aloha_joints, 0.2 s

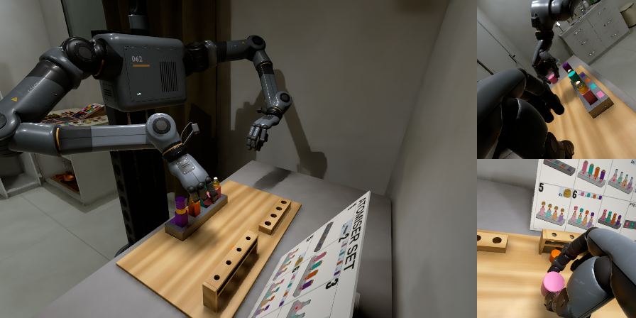R joints 22 57 -53 126 18 -66 93, 508 -113 131, 2 34 -94, 97 -24 -6, 8, tips 14 31 123, 25 66 124, 6 45 63, -14 43 56. L joints 79 91 -119 112 -2 39 56, 446 194 182, 5 -33 -94, -12 93 -34, 36, tips 17 -20 123, 26 -73 125, 6 -72 124, -13 -40 67. Torso joints 706. Camera 925 -482 493, -58 70 -40, 76 65 4
[1.376, 1.595, -2.074, 1.950, -0.033, 0.685, 0.979, 0.37, 0.017, -0.020, 0.123, 0.026, -0.073, 0.125, 0.006, -0.072, 0.124, -0.013, -0.040, 0.067, 0.385, 0.989, -0.924, 2.206, 0.306, -1.156, 1.622, 0.09, 0.014, 0.031, 0.123, 0.025, 0.066, 0.124, 0.006, 0.045, 0.063, -0.014, 0.043, 0.056, 0.706]

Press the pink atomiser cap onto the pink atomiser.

[1.376, 1.594, -2.074, 1.949, -0.033, 0.685, 0.979, 0.37, 0.017, -0.020, 0.123, 0.026, -0.073, 0.125, 0.006, -0.072, 0.124, -0.013, -0.040, 0.067, 0.479, 1.043, -0.956, 2.282, 0.534, -1.030, 1.319, 0.00, 0.021, 0.056, 0.113, 0.023, 0.040, 0.113, 0.006, 0.045, 0.063, -0.013, 0.042, 0.057, 0.706]
